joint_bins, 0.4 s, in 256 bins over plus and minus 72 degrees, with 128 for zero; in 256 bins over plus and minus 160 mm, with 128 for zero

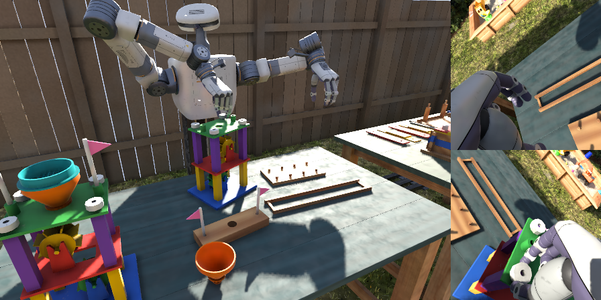R joints 143 31 -118 138 84 -54 88, 382 -43 275, -1 1 -100, 93 37 0, 14, tips 15 25 124, 15 63 126, 7 45 62, -10 43 56, -22 42 51. L joints 123 77 -102 123 81 -78 48, 480 319 303, 0 0 -100, -100 0 0, 60, tips 15 -9 124, 24 -84 125, 6 -84 125, -10 -40 66, -22 -40 59. Torso joints 589. Base. Camera 1243 -389 529, -85 34 -40, 39 92 -4

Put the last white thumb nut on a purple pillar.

129 97 132 109 163 89 199 0 129 128 128 128 128 128 128 128 128 128 128 128 128 128 128 128 127 128 128 128 128 129 159 128 128 128 128 128 128 128 128 128 128 128 128 128 128 128 128 128 128 128
